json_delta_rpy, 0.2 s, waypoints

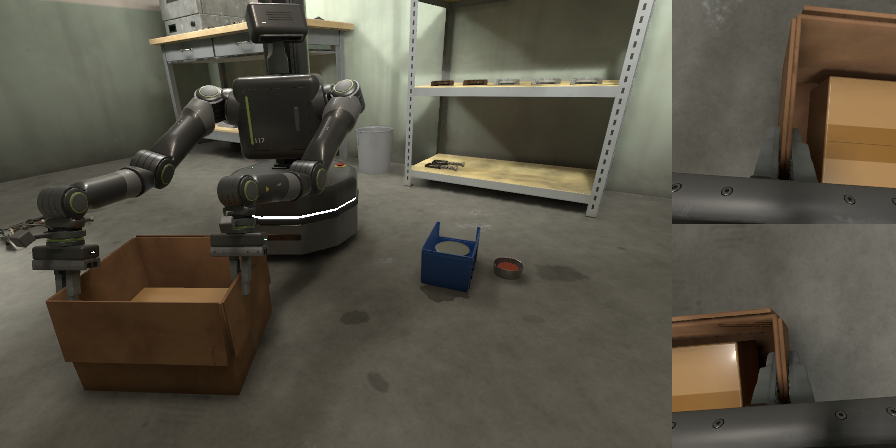R 772 -324 196, 34 -1 -94, 0 -100 1, 8. L 714 25 197, 34 0 -94, 0 -100 0, 8. Camera 1341 294 616, -91 -9 -39, -8 100 -4

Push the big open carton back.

{"right": {"position": {"x": -33.5, "y": 22.3, "z": -0.3}, "rotation": {"roll": 0.7, "pitch": 0.0, "yaw": -5.8}, "grip": 0.00}, "left": {"position": {"x": 2.6, "y": 25.3, "z": 0.0}, "rotation": {"roll": -0.4, "pitch": -0.2, "yaw": -6.0}, "grip": 0.00}}
